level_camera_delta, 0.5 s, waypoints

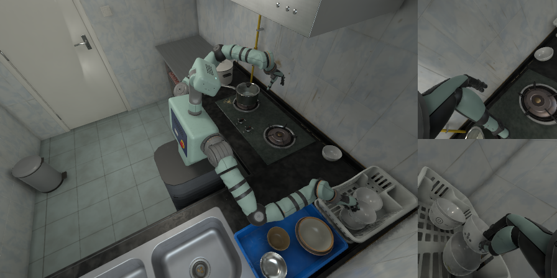R 593 909 322, 44 88 -16, 83 -47 -30, 0, tips 12 34 104, 18 43 105, 4 45 105. L 337 658 917, 0 100 0, -90 0 -45, 81, tips 13 10 103, 18 -89 104, 3 -90 105. Base. Camera 1061, -4 77 64, 100 5 0

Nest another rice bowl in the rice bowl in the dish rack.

R496510499499500499500t504522489i498483491m500492496 L499500500 B500500500
